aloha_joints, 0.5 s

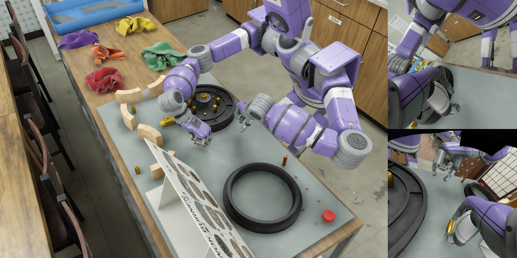R joints 120 4 -77 50 112 -91 -82, 556 66 39, 2 -3 -100, -64 77 -4, 15, tips 15 26 124, 16 67 125, 6 44 63, -10 42 56. L joints 114 62 -73 130 112 -64 -59, 385 92 68, 22 -13 -97, 46 89 -2, 15, tips 15 -26 125, 15 -68 125, 7 -43 74, -10 -40 66. Torso joints 258. Base. Camera 934 775 967, -31 -62 -73, -87 49 -4
[1.988, 1.079, -1.271, 2.263, 1.951, -1.123, -1.024, 0.16, 0.015, -0.026, 0.125, 0.015, -0.068, 0.125, 0.007, -0.043, 0.074, -0.010, -0.040, 0.066, 2.100, 0.064, -1.349, 0.877, 1.955, -1.591, -1.433, 0.16, 0.015, 0.026, 0.124, 0.016, 0.067, 0.125, 0.006, 0.044, 0.063, -0.010, 0.042, 0.056, 0.258, 0.000, 0.000, 0.000]

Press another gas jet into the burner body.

[1.988, 1.079, -1.271, 2.263, 1.951, -1.123, -1.024, 0.16, 0.015, -0.026, 0.125, 0.015, -0.068, 0.125, 0.007, -0.043, 0.075, -0.010, -0.040, 0.066, 2.089, 0.065, -1.351, 0.878, 1.947, -1.583, -1.438, 0.01, 0.017, 0.045, 0.118, 0.018, 0.048, 0.119, 0.006, 0.044, 0.063, -0.010, 0.042, 0.056, 0.258, 0.000, 0.000, 0.000]
